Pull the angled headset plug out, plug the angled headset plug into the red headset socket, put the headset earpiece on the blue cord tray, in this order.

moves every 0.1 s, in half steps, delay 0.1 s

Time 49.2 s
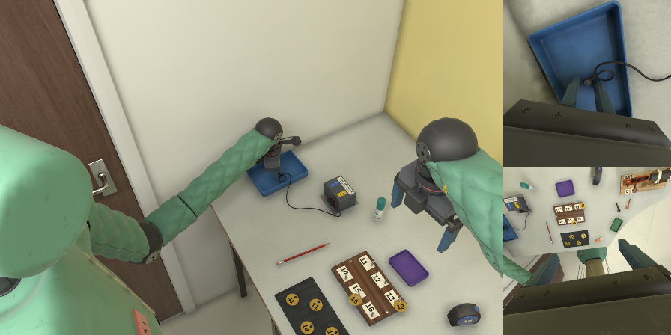C549 R568693377500600500553500415110e596651254 L501810512507599508499508400028e407767419

hold
L496472497504500498500
L495446494505500497500e496496509
L494418492506500495500e491496509
L493408490508500494500e496496509
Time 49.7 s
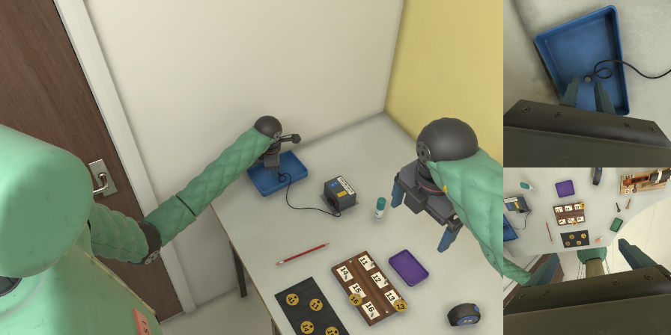C549 R568693377500600500553500415110e596651254 L501805512508599510499510401028e405767419

L494406489508500494500e501496506
L495420491506500495500e505496509
L496438493504500495500e507496510
L497460495
L498478496502500499500
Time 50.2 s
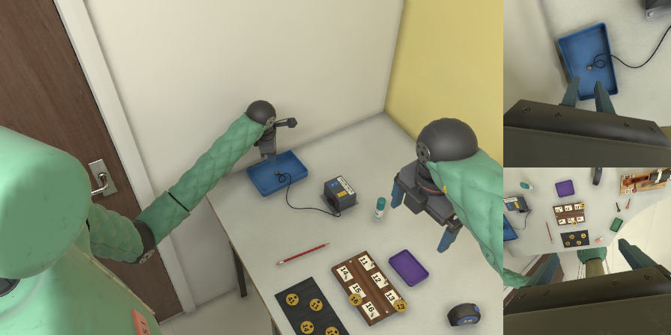C549 R568693377500600500553500415110e596651254 L499785510513598516499516401028e402767420

hold
hold
hold
hold
hold
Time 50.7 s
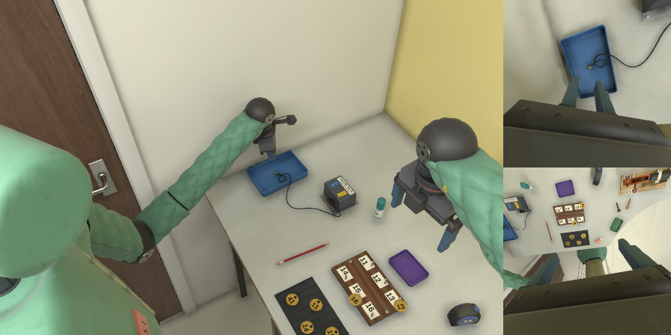C549 R568693377500600500553500415110e596651254 L499783510513598516499517401028e402767420

L499496498
hold
hold
hold
hold
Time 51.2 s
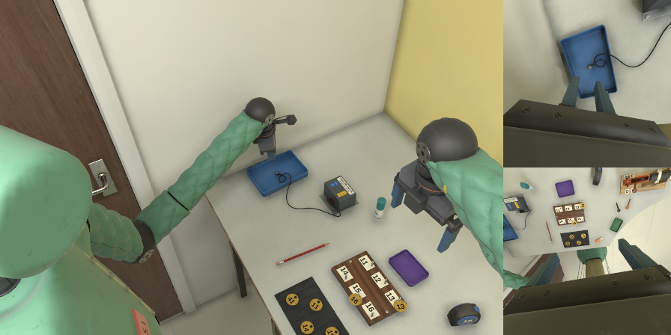C549 R568693377500600500553500415110e596651254 L499783510513598516499516401028e402767420

done
